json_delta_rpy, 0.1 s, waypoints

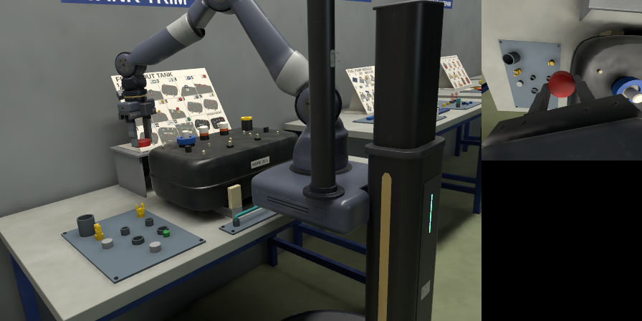R 508 279 229, 0 0 -100, 35 -94 0, 49. Base. Camera -521 791 447, 73 -64 -26, -67 -74 -7

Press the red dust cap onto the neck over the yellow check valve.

{"arm": {"position": {"x": 0.7, "y": -68.2, "z": 33.4}, "rotation": {"roll": -0.1, "pitch": 0.0, "yaw": -1.5}, "grip": 0.35}, "base": {"forward": -0.2, "left": 0.3, "turn_left": 0.0}}
